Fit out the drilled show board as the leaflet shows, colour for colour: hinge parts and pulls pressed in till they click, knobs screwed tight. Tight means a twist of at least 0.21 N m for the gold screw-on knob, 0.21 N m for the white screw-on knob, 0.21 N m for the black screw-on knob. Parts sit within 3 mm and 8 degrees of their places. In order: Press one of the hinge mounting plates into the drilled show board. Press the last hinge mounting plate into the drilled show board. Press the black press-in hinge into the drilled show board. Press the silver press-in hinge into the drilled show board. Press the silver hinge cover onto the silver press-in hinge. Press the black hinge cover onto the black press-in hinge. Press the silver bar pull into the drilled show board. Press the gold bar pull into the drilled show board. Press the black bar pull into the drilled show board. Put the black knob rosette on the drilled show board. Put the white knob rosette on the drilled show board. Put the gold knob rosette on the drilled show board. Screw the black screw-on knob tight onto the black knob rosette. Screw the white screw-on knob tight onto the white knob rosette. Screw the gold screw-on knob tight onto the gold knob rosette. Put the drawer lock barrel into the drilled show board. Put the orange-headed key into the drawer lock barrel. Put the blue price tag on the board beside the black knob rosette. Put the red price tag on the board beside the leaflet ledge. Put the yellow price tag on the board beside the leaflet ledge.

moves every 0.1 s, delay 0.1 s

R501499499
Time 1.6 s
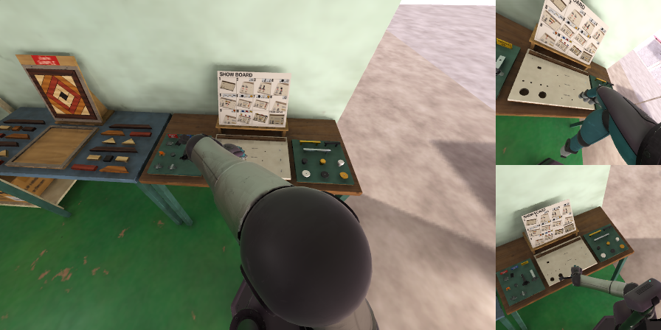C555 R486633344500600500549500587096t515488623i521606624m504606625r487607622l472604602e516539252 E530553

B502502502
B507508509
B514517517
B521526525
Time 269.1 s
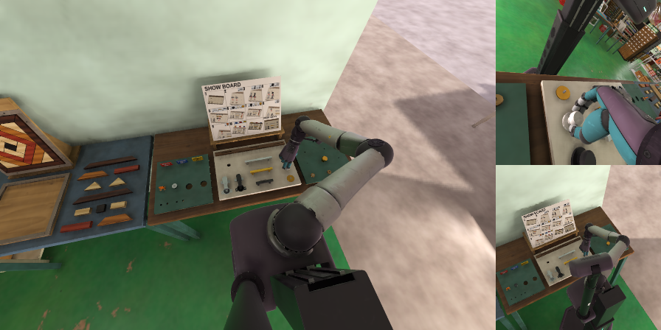C562 R559705363500600500450500413025t514525624i524564625m506567625r490543556l478542551e604614319 E488560

R499499500500480500500t499500500i500499500m500499500
R499499500501464500500t499497500i500502500m500502500e484497520
R499500500501448500500t499496500i500504500m500504500
R500500500500438500500
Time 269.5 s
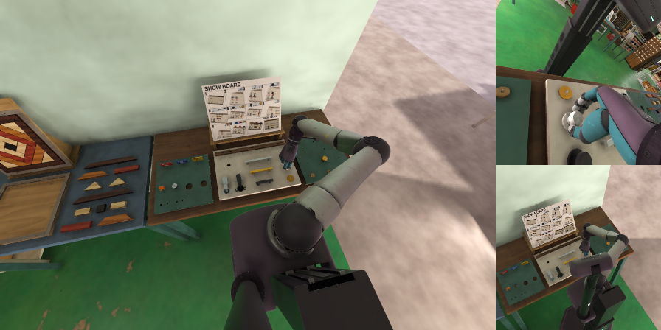C562 R559705364500600500472500404029t514523624i524566625m506568625r490543556l478542551e600613324 E488560

R500499501500432499500
R500499500500430499500t501500500i500502500r500499504l500499503e476481521
R499498500500429499500t501501500i500502500
R499499500499428499500i500502500r500497504l501498506e486479510
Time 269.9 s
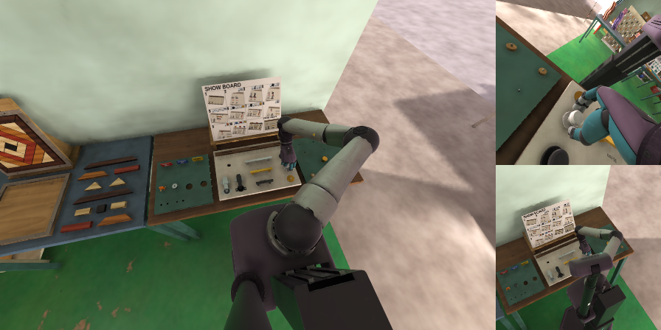C562 R560705364500600501544501410034t514521624i524569625m506571626r490542558l478541552e593607331 E488560

R499498501500428499500r500499505
R499499500500429499500r500499505l500500503
R498499500500429499500l500500502e498471496
R498499499500429499500l500500502
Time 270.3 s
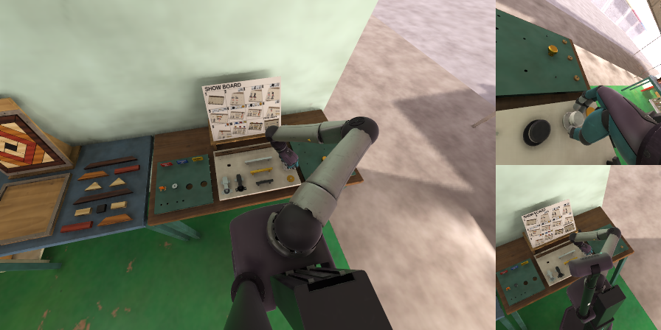C562 R560706365500600501595500469034t515522624i524571625m506571626r490540564l478540557e590599332 E488560

R498499499500429500500r500500501e507470485
R498499498500429500500r500500501
R497499498500429500500e516470474
R497499497500429500500
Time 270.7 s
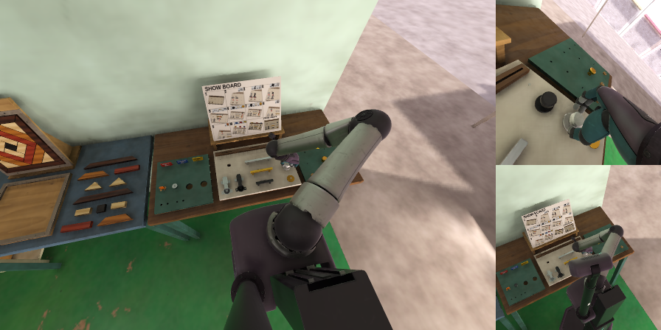C562 R559706365500600500589500546034t515522625i524571626m506571626r490540566l478539559e593589326 E488560

R498499496500429500500e523473463
R498499496500428500500t500501500e525476459
R499499496500428500500e527482456
R500499496500428500500e528490455
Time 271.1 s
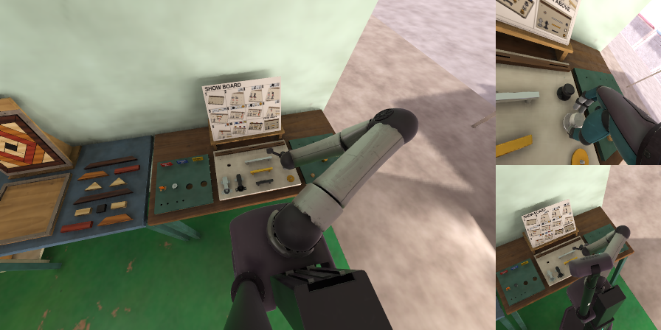C562 R558705365500600500530500595034t515521625i524571626m506571626r490540566l478539559e600581315 E488560

R501499495500429500500
R503499495500429500500
R505500495500429500500t498502499
R506500496500429500500
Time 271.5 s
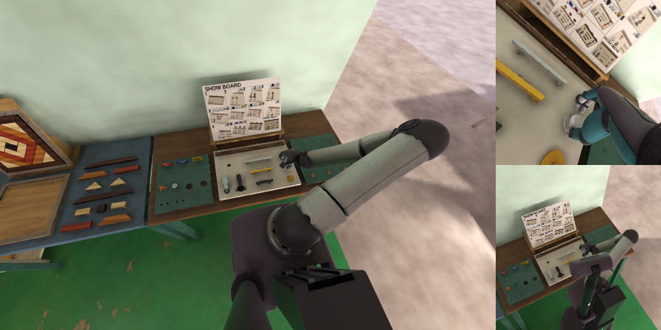C562 R557705365500600500453500588035t517521625i524571626m506571626r490540566l478539559e608582304 E488560

R507500497500429500500t497503499e520541488
R506499499500430501500e509540506
R505499500500430501500e498536523
R503499500499429501500e489530534
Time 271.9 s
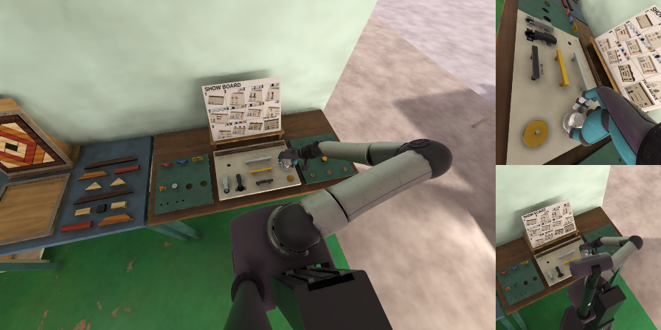C562 R558706364501600500404501528034t515522624i524571625m506571626r490540566l478539559e612594303 E488560

R502499501499429501500t499502500
R501498501499429501500
R501498501499429500500
R500498501499429500500
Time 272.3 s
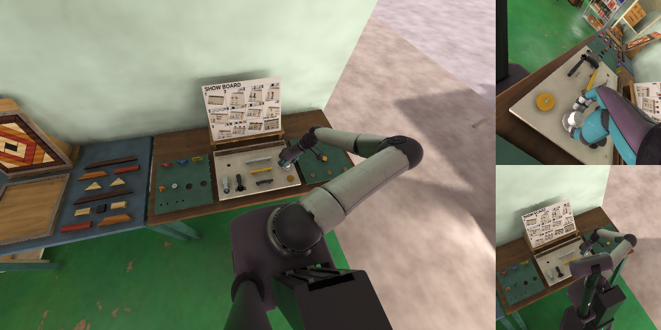C562 R559706363500600501413501451033t514523624i524571626m506571626r490540566l478539559e605601316 E488560

R500498501499429500500
R499498501499434500500t501500500e464502538
R499498501499443499500
R499499501499458499500
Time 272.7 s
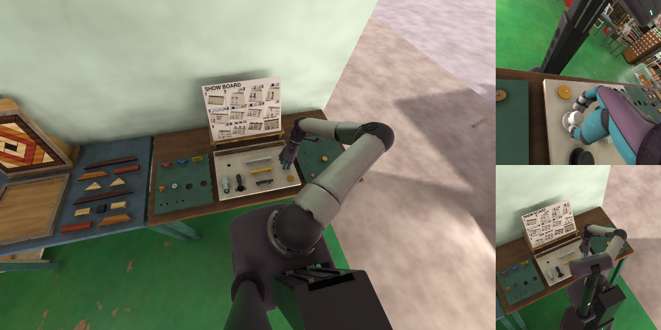C562 R559705363499600501471501404033t515523624i524571625m506571626r490540566l478539559e594601328 E488560

R499499500499475499500
R499499500t500499500
hold
hold
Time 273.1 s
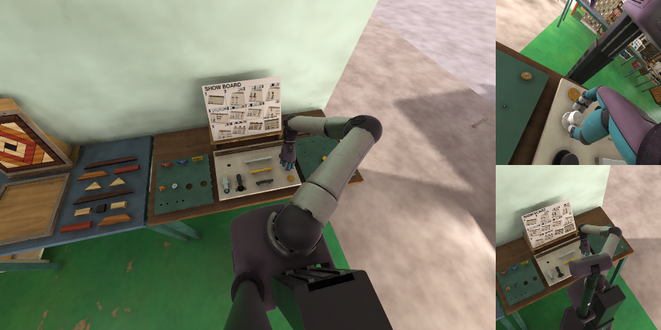C562 R559705364500600500499500400033t515523624i524571626m506571626r490540566l478539559e591600331 E488560

hold
Rt500505500i500495500m500494500
hold
Ri500494500m500494500
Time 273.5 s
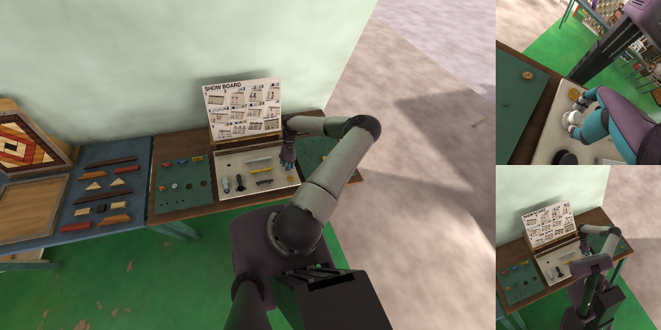C562 R559705364500600500500500400028t515524624i524567626m506568626r490540566l478539559e590600332 E488560

Rt500499500i500494500m500499499
Rt500501500i500499500m500498499
Rt500506499i499498499m500496498
Rt501511497i499497498m500494498r500500497l501500498
Rt501510498
R500499499500502500500r500500497l501500497
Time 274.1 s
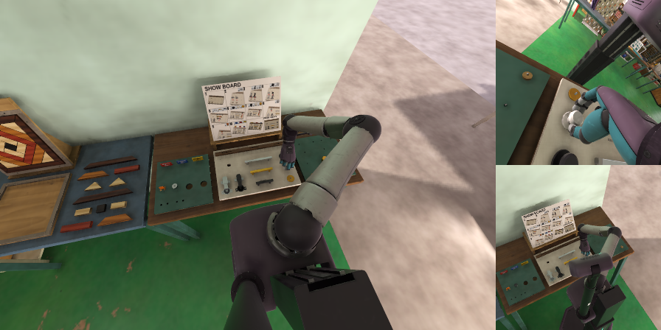C562 R559705364500600500500500400026t515526624i524566625m507567626r490540564l479539558e590600332 E488560

R500499498500513500500i499496499r500500497
R499499498500527500500r500500497l500500498
R499499498500544500500t501508498r500500497l500500498e524506479
R499500498500557500500
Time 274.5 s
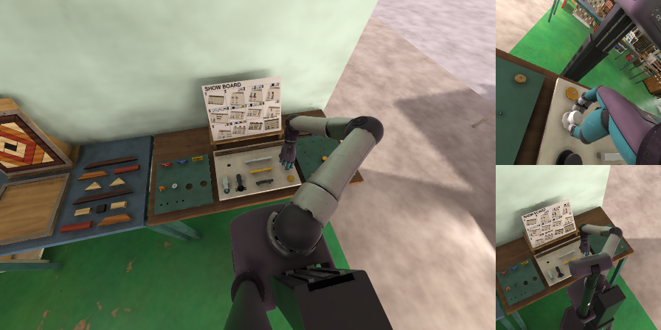C562 R559705364500600500476500403026t515525624i524565625m507567626r490540561l479540555e594601329 E488560

R499500498500566500500r500500497l500501498
R499499499500570501500
R498499499501571501500t501510498r500501498l500501498
R498499499501572501500t501512498m499494499l500501498e534490448
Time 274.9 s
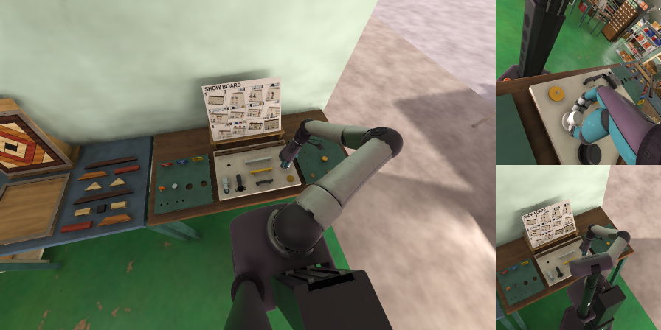C562 R559706363501600500417500444026t515525624i523565625m507566625r490540558l479540553e605601317 E488560

R498499500500572500500t501513497i500496499m499494498r499501499
R498499500500572501500r499501499
R498499500500571501500l500501499
R499499500501571501500t500511498r500501499
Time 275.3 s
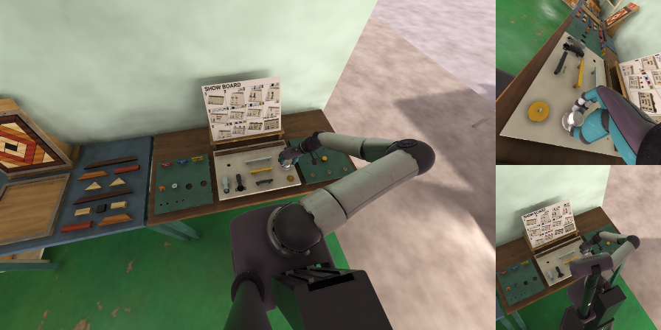C562 R558705364501600499402501520025t515525624i524564625m506566625r490541557l478541551e612595303 E488560

R499499500501571500500t501513497r500501499
R498499501501572500500r500502499
R499499501501572500500
R499499501501572500500m500495499e469474535
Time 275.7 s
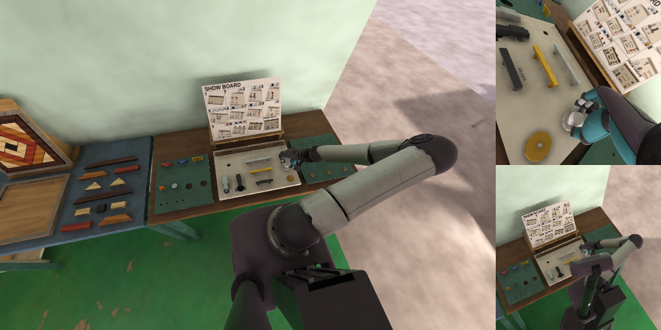C562 R558705365499600499446500584025t514524624i524563625m506565625r490543556l478542551e608583303 E488560

R500499501501571499500
R501499500500571498500i499499500m500496499e468497545
R501500499500571498500
R501500499499571498500t504514497
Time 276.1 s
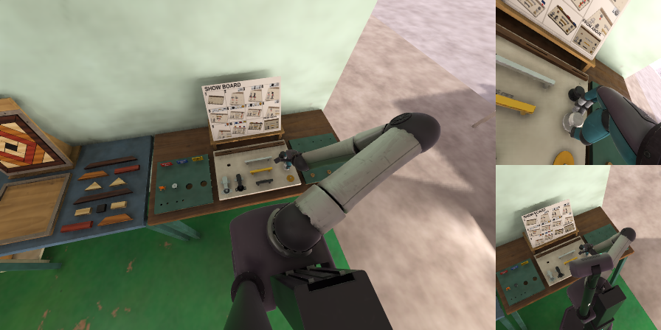C562 R558705365498600500522500597026t513523624i523563625m506565626r490543556l478542551e599580315 E488560

R501500499499571498500t504515497e472521542
R501499499499571498500
R500500499499571499500e479529532
R500500499499571499500
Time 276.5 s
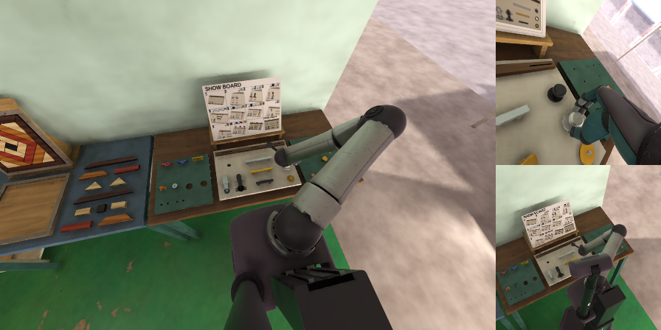C562 R560705365499600501585500553025t515524624i523564625m506565626r490543556l478542551e592587327 E488560

R499500499499571499500t501514497e489532521
R499499499499571500500
R499500499499571500500
R499500498499571501500
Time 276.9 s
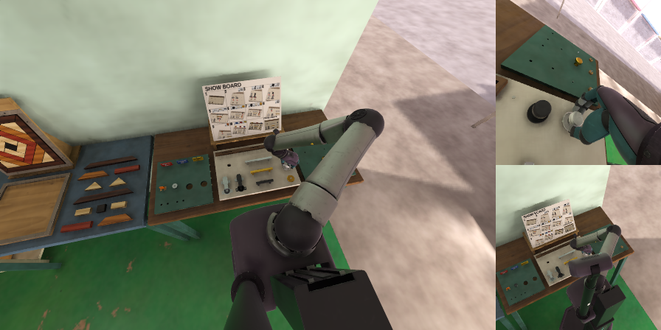C562 R560705364500600501597500477025t514524624i523564625m506566626r490543556l478542551e589597332 E488560

R499500498499572501500e506530501
R499500498499572501500
R499500499500572501500
R499500499500571501500
